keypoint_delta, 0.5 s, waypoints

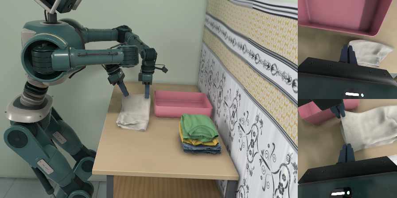R -81 565 1492, 48 87 -6, -9 -1 -100, 2. L 25 565 1482, 2 100 -3, -5 -3 -100, 3. Base. Camera 646, 2 37 93, 100 -6 0

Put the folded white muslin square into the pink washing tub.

R510317430476512505478512514 L510322434473501505473499514 B500500500
